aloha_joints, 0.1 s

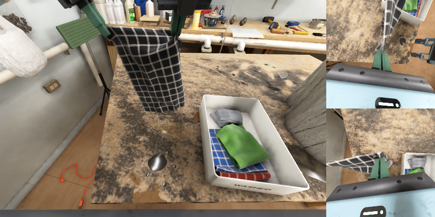R joints 144 16 -87 81 -89 89 -122, 576 -36 382, 49 7 -87, 13 -99 -1, 3. L joints 132 28 -71 62 111 -104 -44, 580 163 379, 1 -42 -91, -100 -3 0, 2. Torso joints 425. Base. Head 0 47. Camera 184 0 484, 68 0 -73, 0 -100 0
[2.304, 0.492, -1.243, 1.080, 1.945, -1.811, -0.764, 0.02, 2.515, 0.282, -1.519, 1.408, -1.547, 1.556, -2.127, 0.02, 0.425, 0.000, 0.000, 0.000, -0.001, 0.821]

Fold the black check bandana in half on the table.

[2.295, 0.546, -1.226, 1.243, 1.957, -1.771, -0.610, 0.00, 2.512, 0.321, -1.503, 1.459, -1.517, 1.571, -2.157, 0.01, 0.425, 0.000, 0.000, 0.000, 0.000, 0.823]
